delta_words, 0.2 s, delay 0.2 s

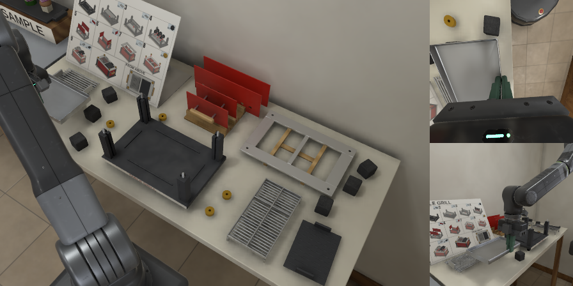R -494 882 827, 0 100 0, -54 0 -84, 3. Base. Camera 984, 1 78 63, 100 -2 0

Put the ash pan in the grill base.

R right 76 up 61 near 38 tipaway 0 close 3 B500500500
